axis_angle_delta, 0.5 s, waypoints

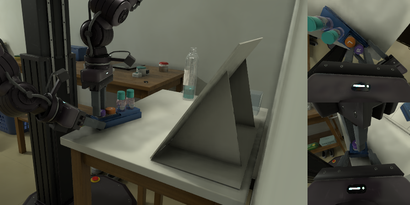R 239 -136 18, 22 85 -47, 97 -25 0, 57. L 241 -116 48, 0 1 -100, 36 -93 -1, 29. Base. Camera 691 -599 289, -47 83 -31, 86 51 5

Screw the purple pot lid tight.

right position: -0.1 0.0 -0.1; rotation: 0.06 0.05 1.00 1.0; gripper: 7.4
left position: 0.0 0.0 0.0; rotation: -0.21 -0.25 -0.95 0.9; gripper: 3.9
base: 0.0 0.0 0.0
